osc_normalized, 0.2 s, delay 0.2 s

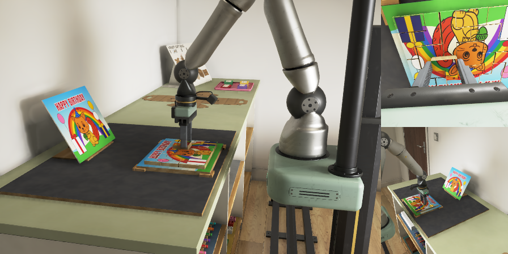R 407 35 853, 0 0 -100, 0 100 0, 50. Camera 124 1250 1242, 21 -94 -26, -98 -22 0

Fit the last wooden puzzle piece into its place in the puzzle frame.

[-0.004, -0.001, -0.011, 0.000, 0.000, 0.000, 0.25]
